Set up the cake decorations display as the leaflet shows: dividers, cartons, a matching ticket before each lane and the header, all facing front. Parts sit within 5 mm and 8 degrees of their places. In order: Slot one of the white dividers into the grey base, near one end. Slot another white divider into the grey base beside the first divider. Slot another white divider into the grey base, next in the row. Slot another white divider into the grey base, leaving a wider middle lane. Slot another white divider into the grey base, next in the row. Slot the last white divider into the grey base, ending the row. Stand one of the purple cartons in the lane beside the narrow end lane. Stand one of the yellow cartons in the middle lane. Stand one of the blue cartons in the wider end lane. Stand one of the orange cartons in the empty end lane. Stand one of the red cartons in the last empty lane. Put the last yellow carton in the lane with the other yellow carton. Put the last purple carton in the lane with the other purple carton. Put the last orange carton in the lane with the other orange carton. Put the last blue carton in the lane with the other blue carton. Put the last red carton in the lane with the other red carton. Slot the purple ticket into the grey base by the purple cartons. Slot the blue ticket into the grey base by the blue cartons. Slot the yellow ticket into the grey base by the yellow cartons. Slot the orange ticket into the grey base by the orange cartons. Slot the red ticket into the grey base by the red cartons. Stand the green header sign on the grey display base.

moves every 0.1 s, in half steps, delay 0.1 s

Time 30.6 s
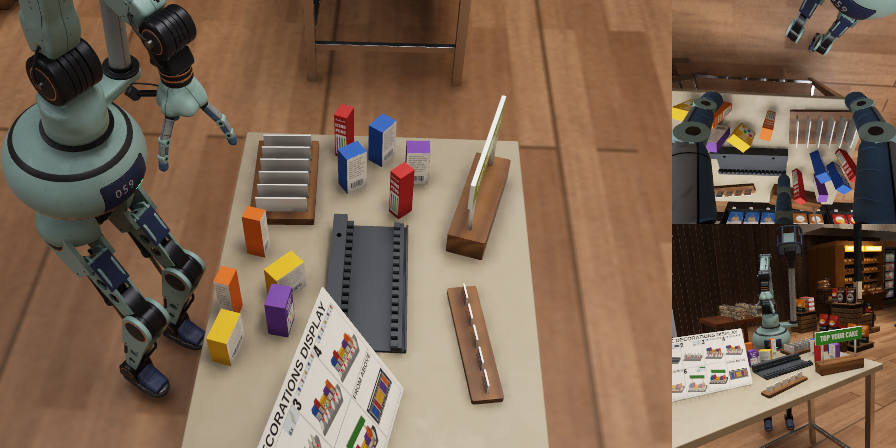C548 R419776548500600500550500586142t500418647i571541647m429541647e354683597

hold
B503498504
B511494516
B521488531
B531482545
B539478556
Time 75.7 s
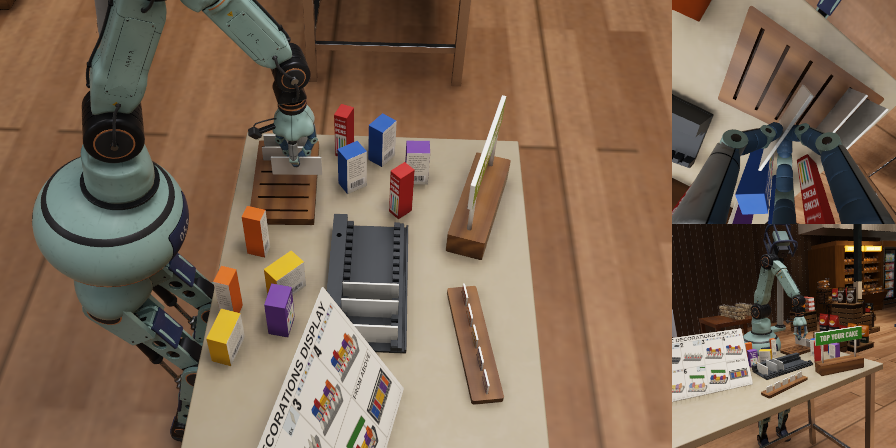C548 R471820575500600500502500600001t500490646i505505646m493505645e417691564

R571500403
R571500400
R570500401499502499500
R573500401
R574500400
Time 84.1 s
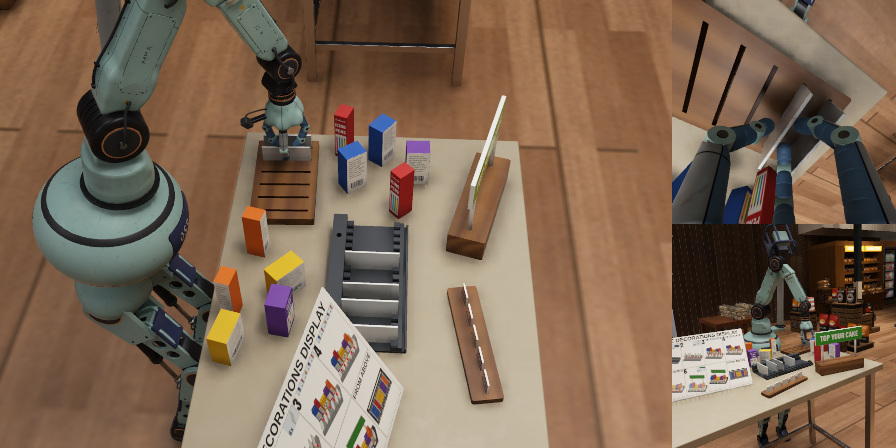C548 R460832601500600500501500600023t500481647i517510646m483510646e422695576

Rt500505500i496498500m504497500
Rt500505500i496498500m504497500
Rt500505500i496498500m504497500
Rt500505500i496498500m504498500
Rt500505500i496497500m504498500
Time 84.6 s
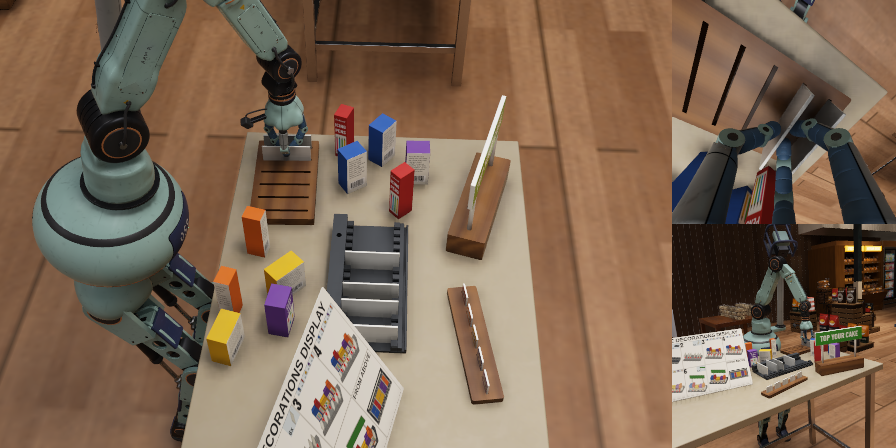C548 R460832601500600500501500600011t500488647i513508646m488507647e422695576

Rt500501500i496497500m501500500
Ri496497500
Rt500499499i495497499
Ri494496499
Rt500502499i496497499m501499499
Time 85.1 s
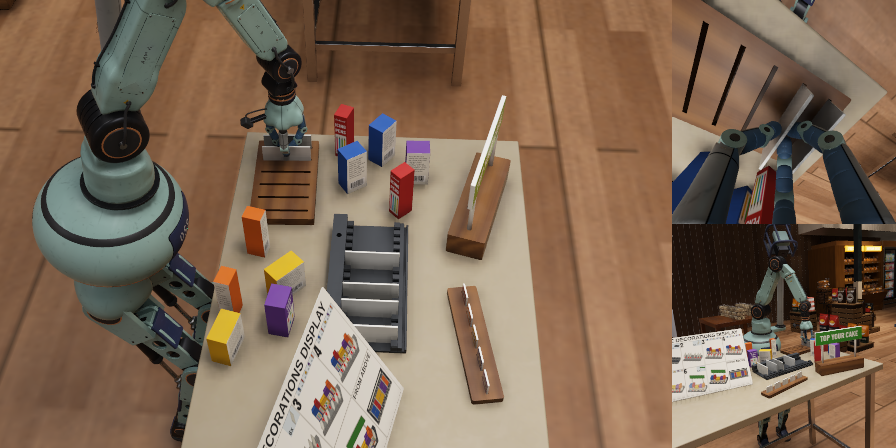C548 R460832601500600500501500600007t500488647i508506647m489507647e422695576

Rt500506497i495496496m506496497
Rt500511495i490494493m511493494
Rt500513494i487492490m513492492
Rm511493493
Ri489491492m510493494
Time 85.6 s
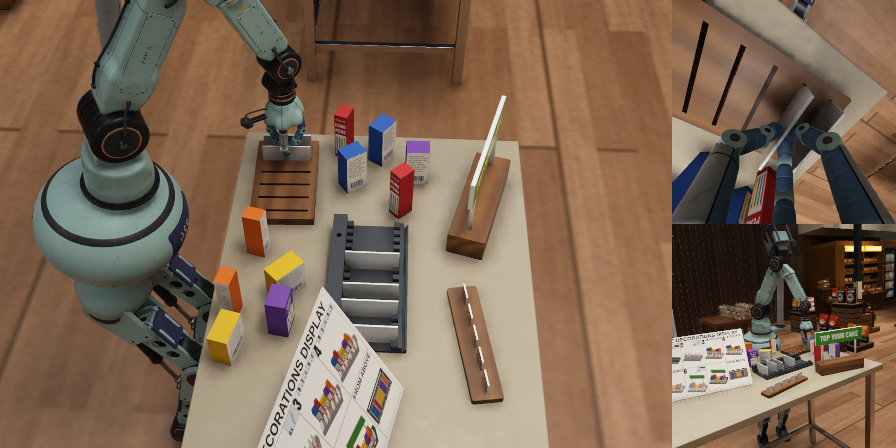C548 R460832601500600500501500600001t500490646i505505646m493505645e422695576

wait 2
R500494500
R500486500
R500474500
R501462499
R502458489
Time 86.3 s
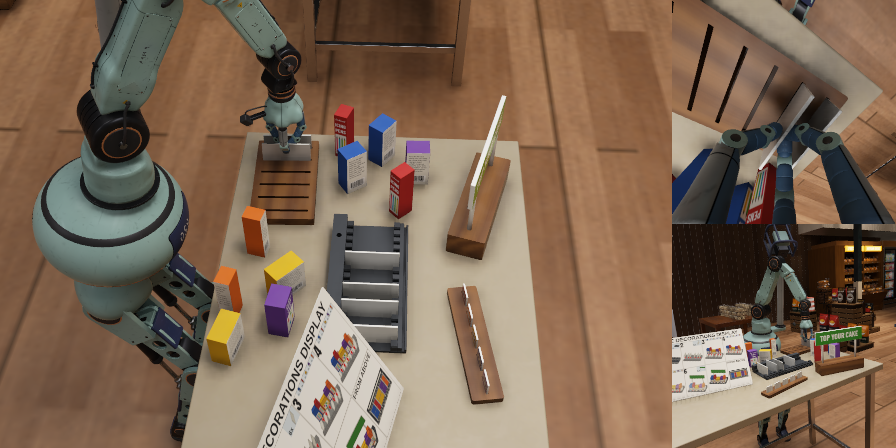C548 R460829601500600500501500600001t500490646i505505646m493505645e420693575

R508460473
R520472442
R529486411499502501500
R534496391
R538500386
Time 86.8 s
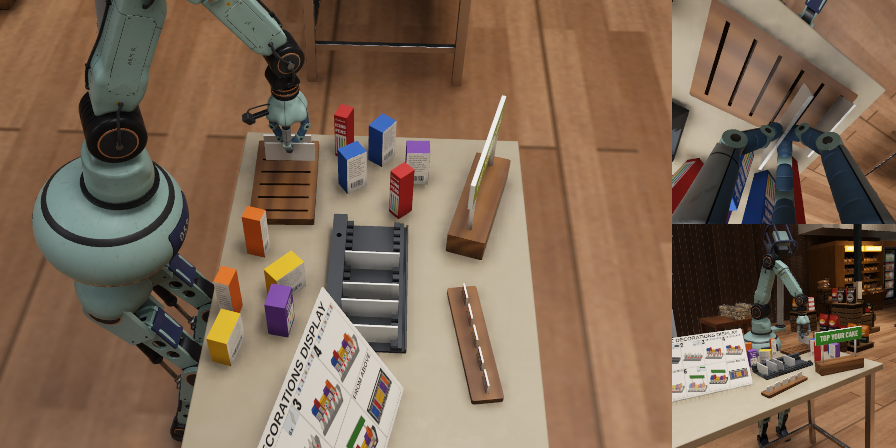C548 R465820585499600500502500600001t500490646i505505646m493505645e414690566

R543500386499502499500
R551500390
R568502403
R585502418496502499500
R598502427
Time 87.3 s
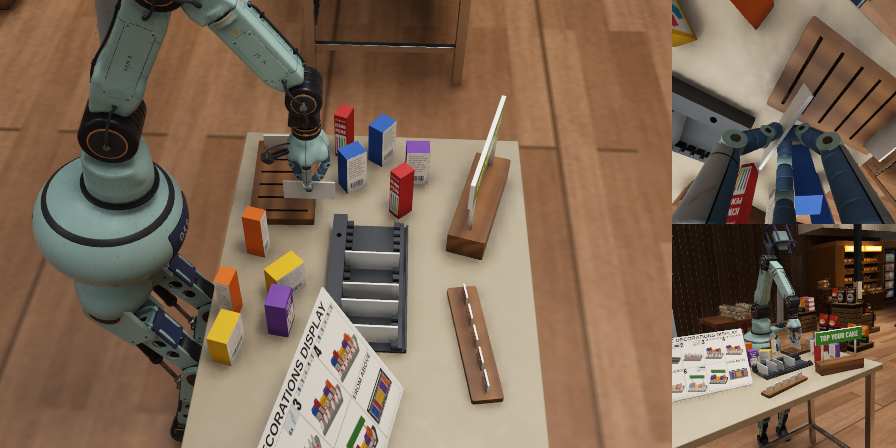C548 R478820558500600501502499600001t500490646i505505646m493505645e420692559

R605500431
R603502436
R592502443499502499500
R567502458
R541500475
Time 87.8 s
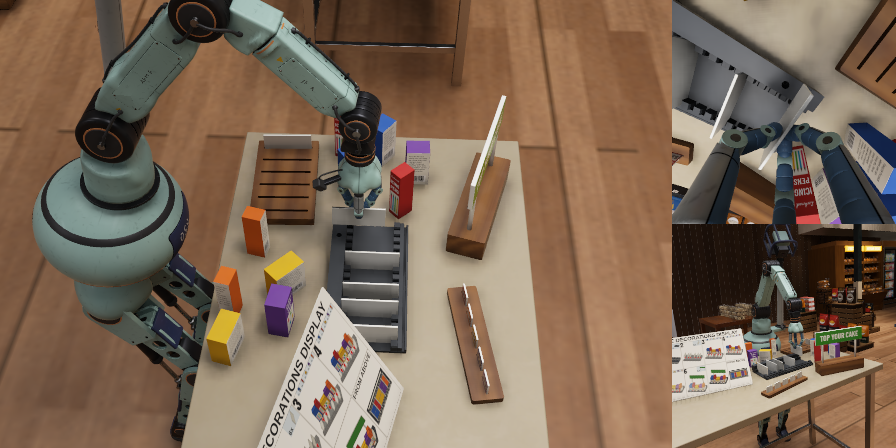C548 R504820540499600500504500600001t500490646i505505646m493505645e437703552

R521500489
hold
R500500500
hold
hold
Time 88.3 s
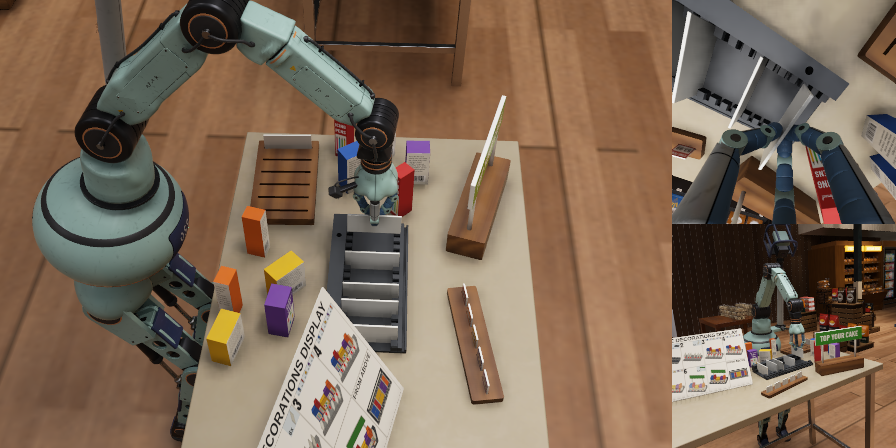C548 R510820536500600499504501600001t500490646i505505646m493505645e441706550

R501504501496500499500
R503510500493502499500
R500518500494502500500
R500522500496500502500
R497520500497500500500
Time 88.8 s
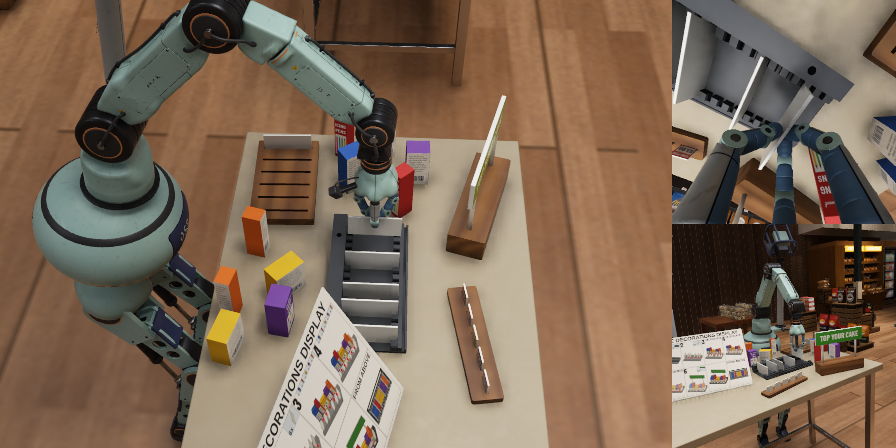C548 R510822536500600495505505600001t500490646i505505646m493505645e442707551

R496514502
R494510500
R496510499
R499514499
R500518500
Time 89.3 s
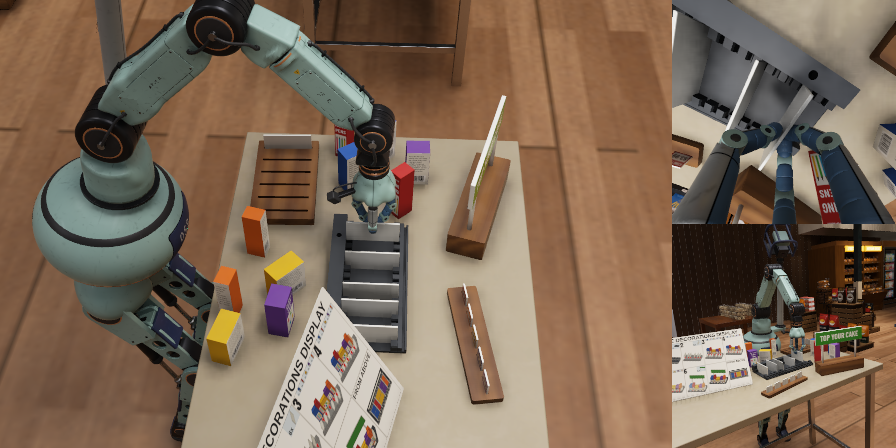C548 R509827536500600494505506600001t500490646i505505646m493505645e443709551

R500520500
R501520501
R501516501
R500510500
R500504500
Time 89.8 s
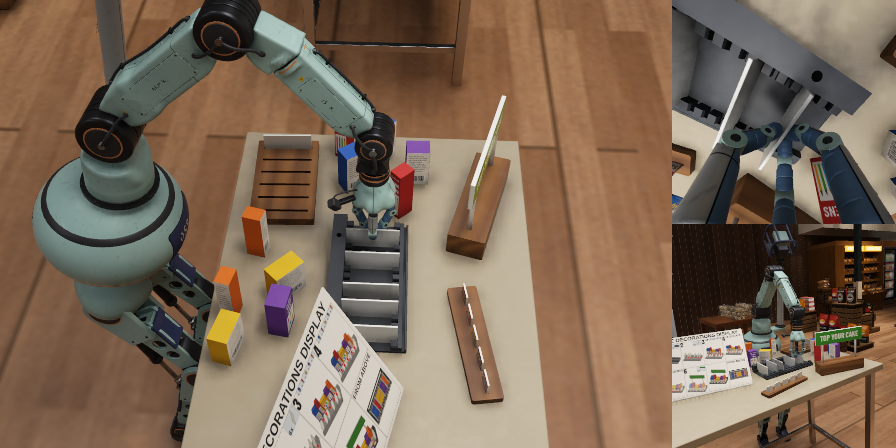C548 R509831536500600494505506600001t500490646i505505646m493505645e445711551

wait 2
Rt500509495i491493493m508494494
Rt500502498i499498497m501498498
Rt500493500i509503500m492503501
Rt500491500i512505501m490505502
Rt500491500i513506502m489505502
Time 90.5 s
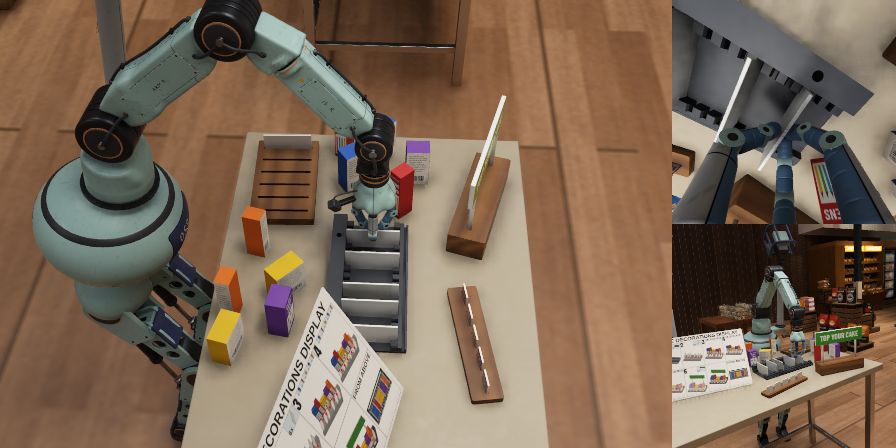C548 R509832536500600494505506600012t500484646i511507645m488507645e446711551

Ri508504501
Rt500498500i503501500m497501500
hold
Ri499500500m501500500
Rt500501500
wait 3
R500494500
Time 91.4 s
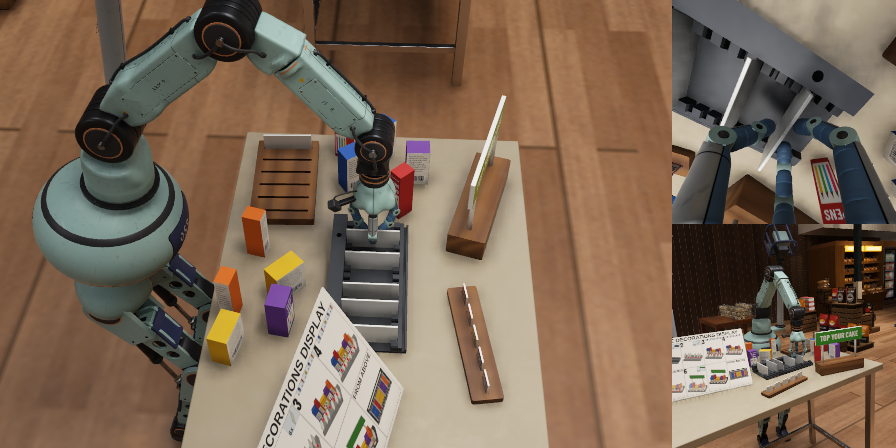C548 R509832536500600494505506600024t500480646i517510646m483510646e446711551

R500484500t500498500i502501500m498501500
R497468503
R493456510500504500500
R480454528500512500500
R464458549500520500500
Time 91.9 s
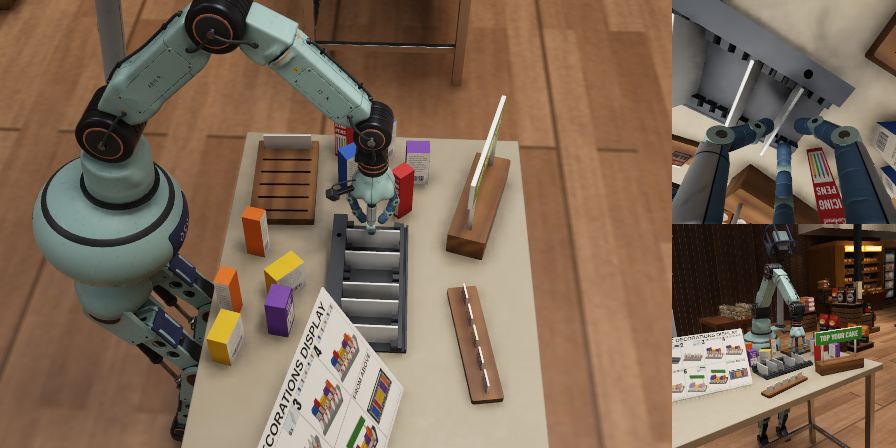C548 R508824538500600494508506600028t500478646i519511646m481511646e442707552

R449466572501530499500
R440476588503536500500
R437484591503536500500
R436490593503538500500
R433496596503538500500
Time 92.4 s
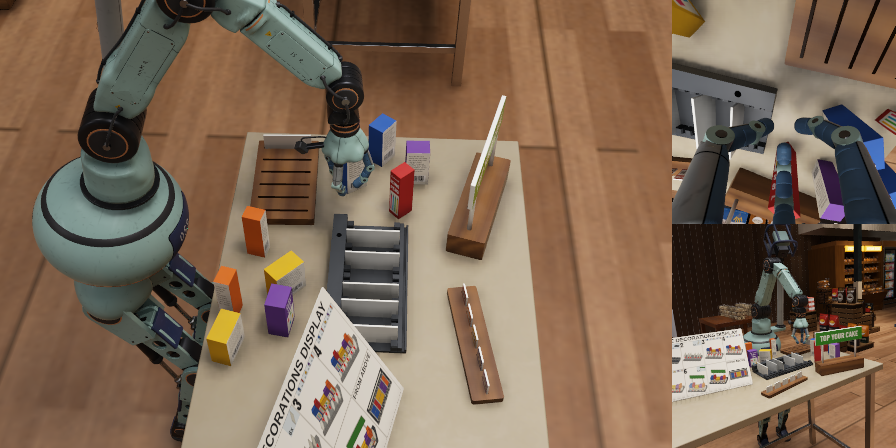C548 R493817560501600495537504593028t500478646i519511646m481511647e429697560

R434498597504538498500
R433502596506538500500
R434506594504538501500
R436512593504538501500
R437520594503538500500
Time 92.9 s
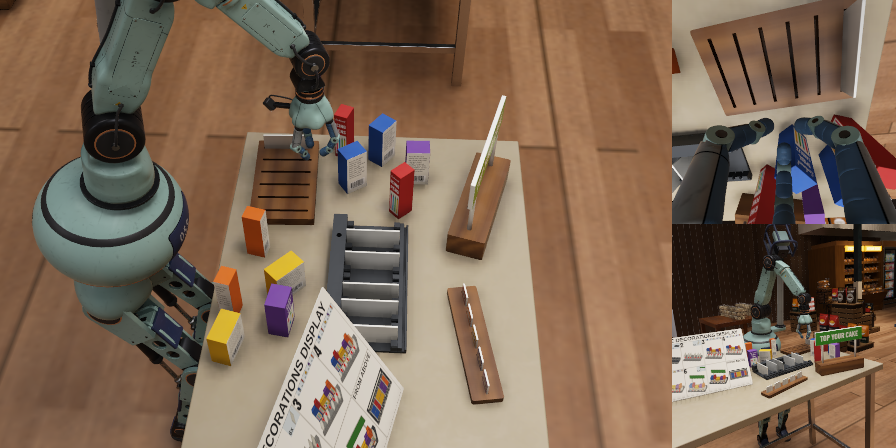C548 R473817589501600498570501571028t500478646i519511646m481511647e418691569

R438526590503538500500
R442528582504534501500
R458522562504526501500
R472514540504516501500
R488506519501508501500
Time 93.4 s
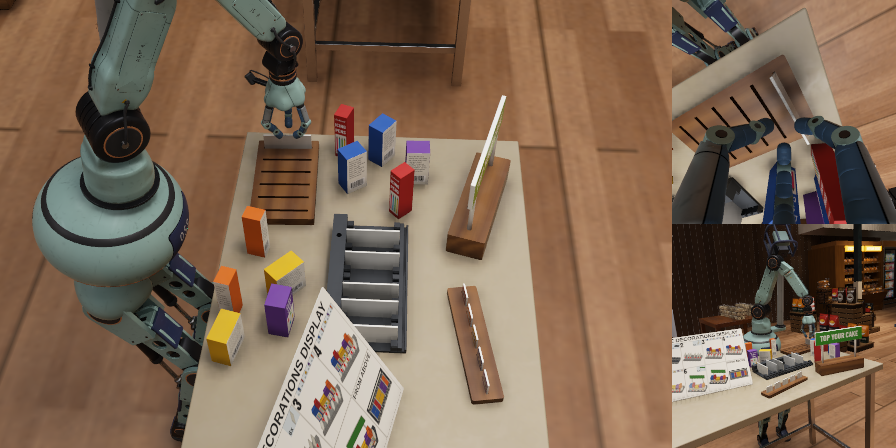C548 R461823607501600499586500550028t500478646i519511646m481511647e417692575

R497502506501502501500
hold
hold
R501508501
R503518503503500500500
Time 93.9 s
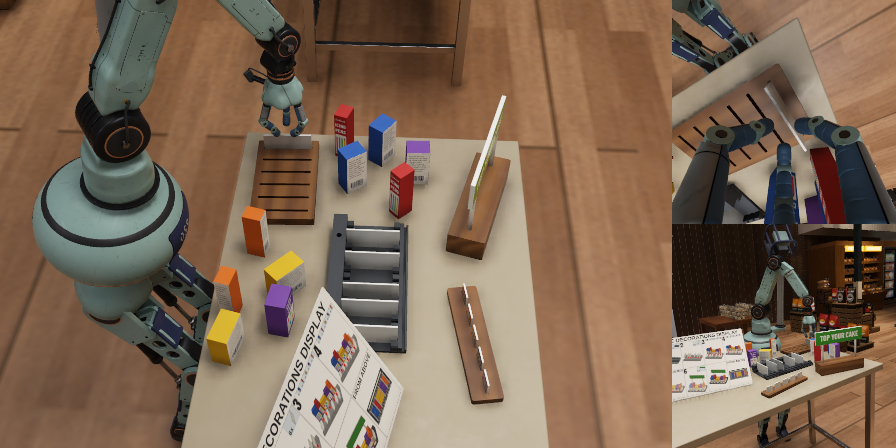C548 R460824608500600500587500549028t500478646i519511646m481511647e417692576

R503530503
R501536501
R501530501
R500518500
R500508500
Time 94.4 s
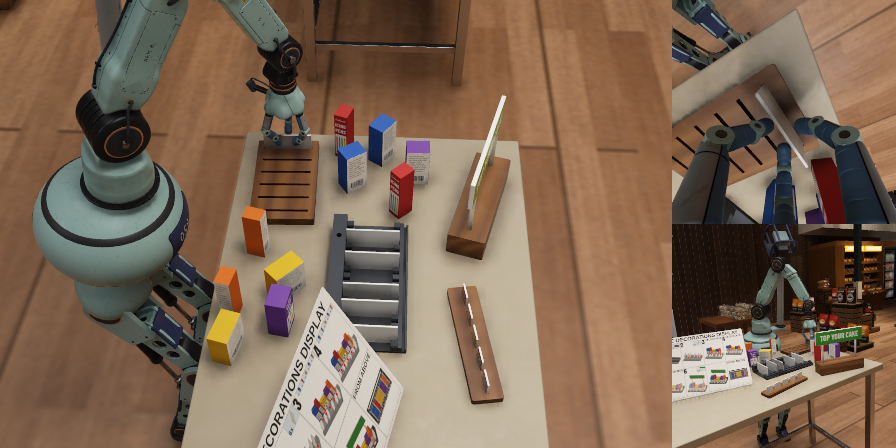C548 R460832609500600501587499549028t500478646i519511646m481511647e423696580

R500502500
hold
Rt500504500i497498500m504498500
hold
Rt500504500i497498500m504498500
Rt500504500i496498500m504497500
Rt500504500i496498500m504497500
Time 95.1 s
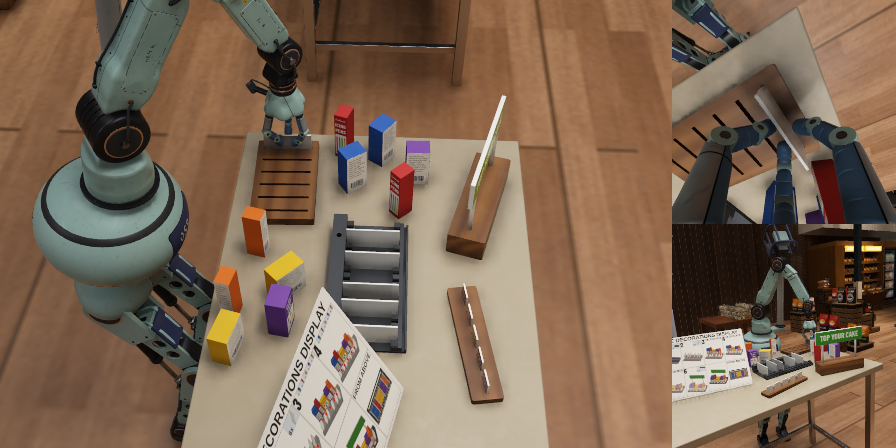C548 R460832609500600501587499549021t500482646i517510646m484509647e423696580

Rt500504500m504497500
Rt500504500i496498500m505497500
Rt500504500i496498500m505498500
Rt500504500i496498500m505498500
Rt500504500i496497500m505497500
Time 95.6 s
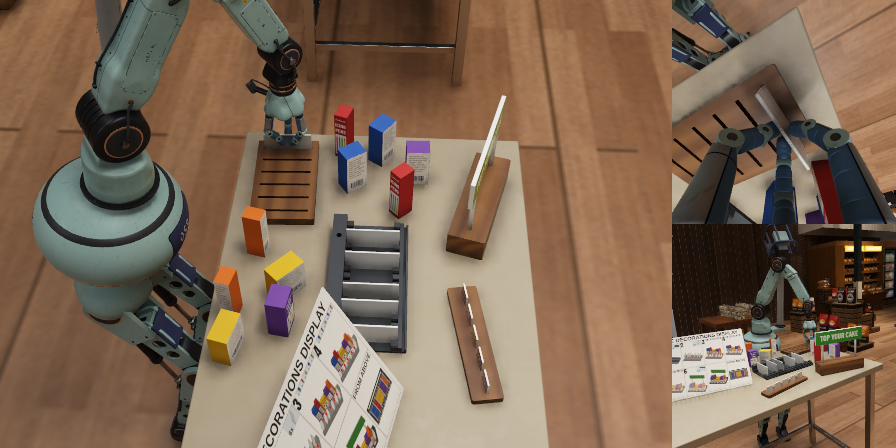C548 R460832609500600501587499549009t500488646i512507646m490506647e423696580

Rt500504500i501500500m501500499
Rt500505500m500500499
Rt500505500i500500499
Rt500502499i495497498m505497498
Rt500505496i489493495m510494495
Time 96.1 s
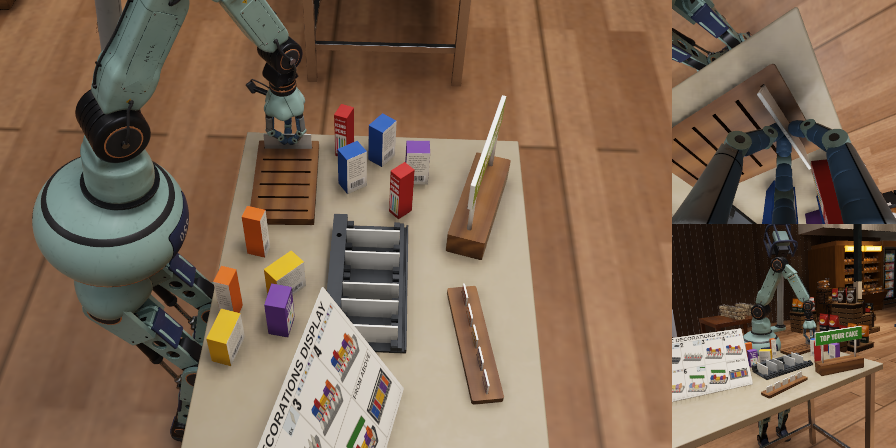C548 R460832609500600501587499549005t500493647i512507647m492505647e423696580

Rt500508494i484491492m515491492
Rt500510494i485491491m514492491
hold
hold
R500494500
R500486500
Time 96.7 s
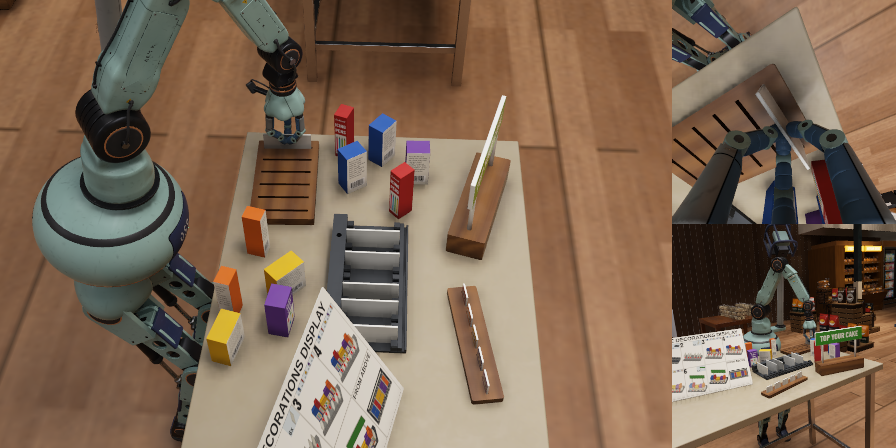C548 R460832609500600501587499549001t500493646i510505646m494503646e423696579

R500472500
R500462497
R504460487
R510462471
R518472441501500501500
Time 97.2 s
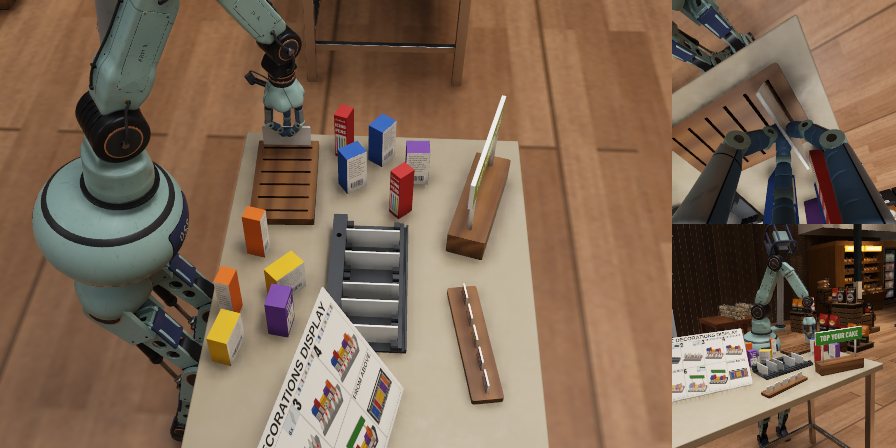C548 R461823607500600501587499549001t500493646i510505646m494503646e416691574

R528486412
R534496393500502500500
R538500383
R542500384
R551500390500502500500
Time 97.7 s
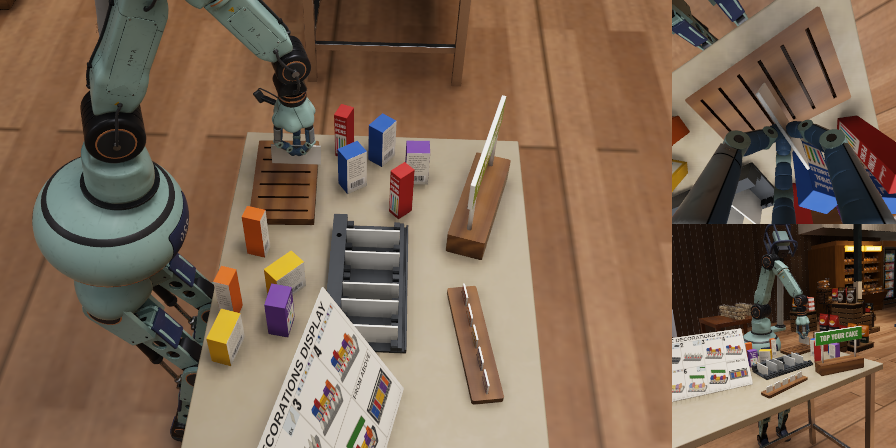C548 R469820580500600503588499548001t500493646i510505646m494503646e416690564

R568500403
R585502415
R599502425
R604502432499502499500
R601502438
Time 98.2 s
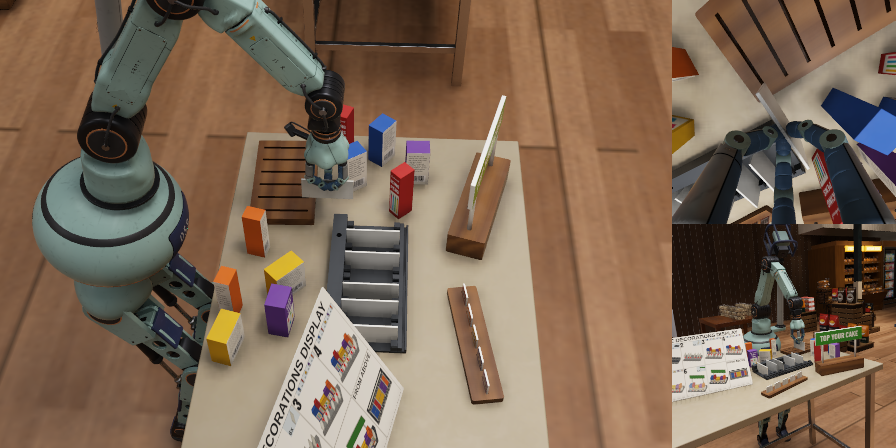C548 R491820556499600504588499547001t500493646i510505646m494503646e431698557

R595502442
R569500459
R541500475
R518500489501500499500
hold
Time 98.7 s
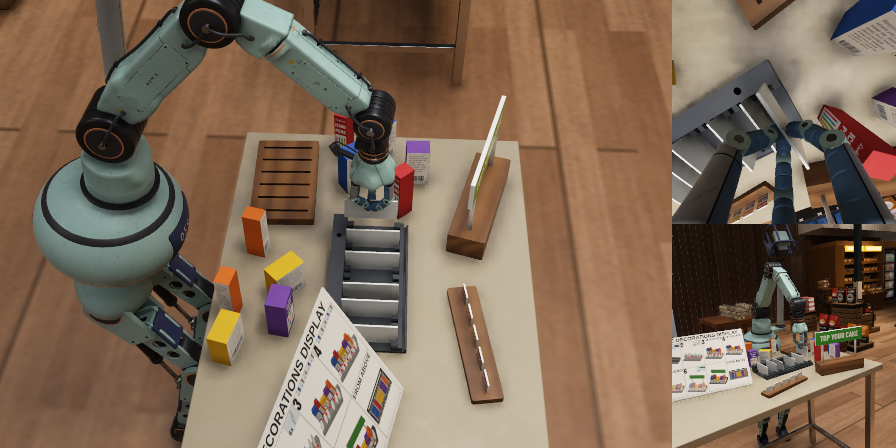C548 R509820545499600504589499547001t500493646i510505646m494503646e440706553

hold
R499500501499500499500
hold
hold
R504506501
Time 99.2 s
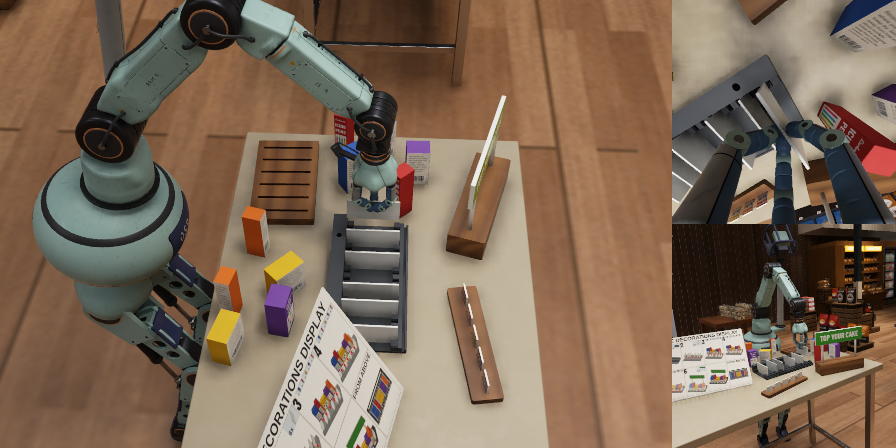C548 R510820544500600504588498547001t500493646i510505646m494503646e440706552

R508512500501500501500
R506518500
R503520500
R499518499
R496512499
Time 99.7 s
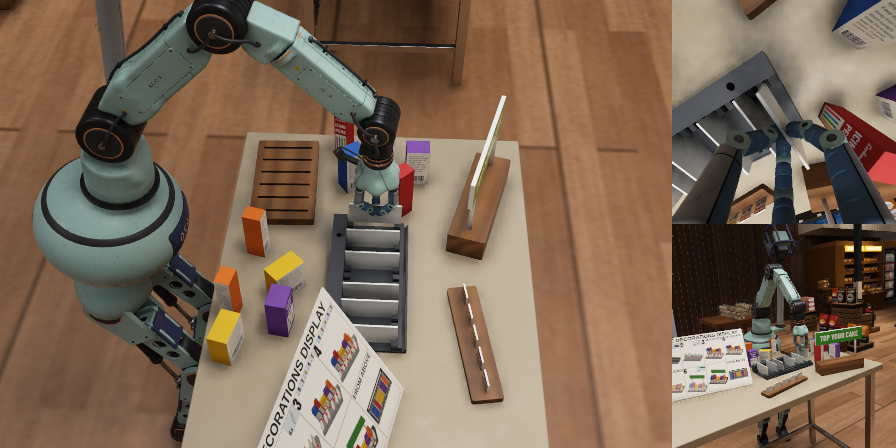C548 R511824544500600505589498547001t500493646i510505646m494503646e443708552

R494510500
R496510502
R497514500
R500518500
R501520499
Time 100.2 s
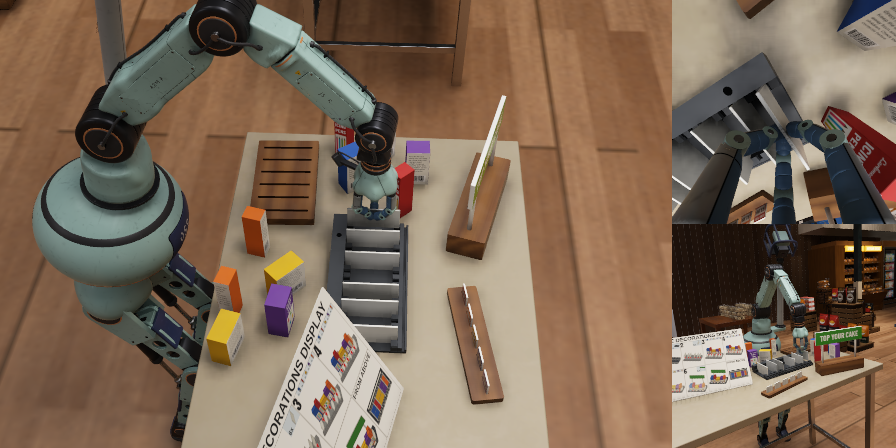C548 R510827544500600505589498547001t500493646i510505646m494503646e444709552

R503520500
R501516501
R500510500
hold
hold
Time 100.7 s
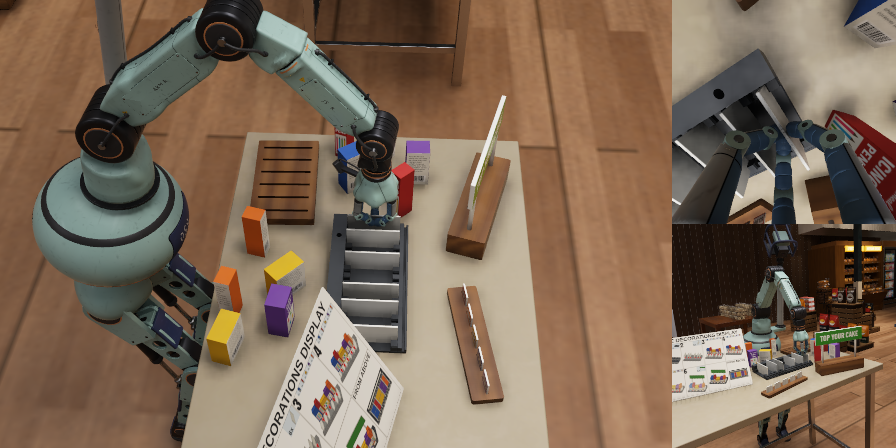C548 R510832544500600505588498547001t500493646i510505646m494503646e446711551

hold
Rt500505497i493496496m507496496
Rt500500501i499500500m501500500
Rt500498500i502501500m498501500
Rt500496500i503502500m496502500
Rt500490500i508505500m490506500
Rt500489500i509506499
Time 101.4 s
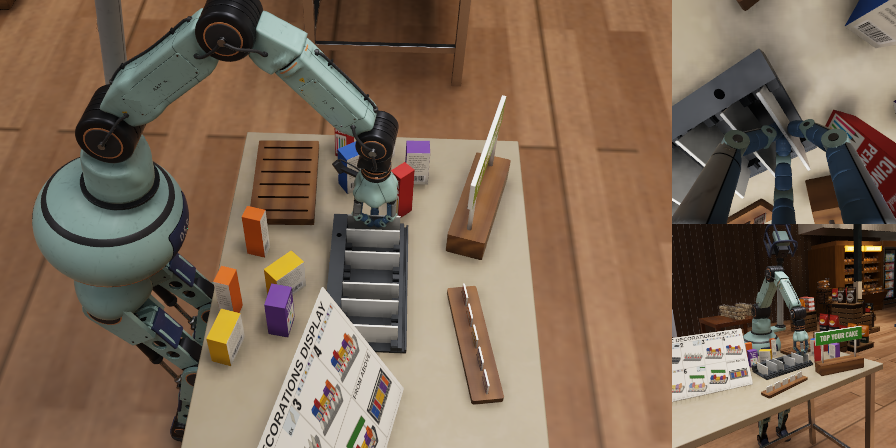C548 R510832544500600505589498547006t500491646i512507647m492504646e446711551

Rt500492500i505503500
Ri501500500m496503500
hold
Ri498499500m499501500
hold
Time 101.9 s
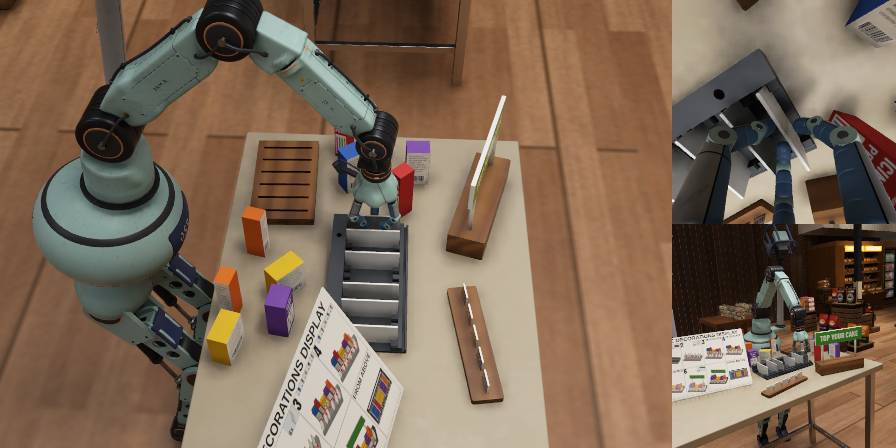C548 R510832544500600505589498547024t500480646i518510646m483510646e446711551

hold
R500492500
R500480500t500493500i505503500m495504500
R500460503t500482500i516509500m484509500
R503438505t500476500i521512500m479512500
R508416515t500481500
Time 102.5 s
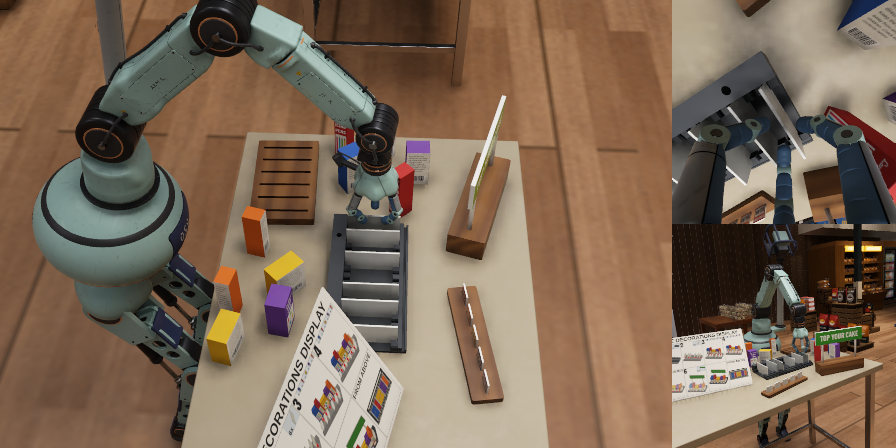C548 R510825545500600505588498547043t500469647i525514647m475514646e444709552

R514406526
R525416547499500501500m496503500
R536436567497500500500i502501500
R549464589497498500500
R555488603
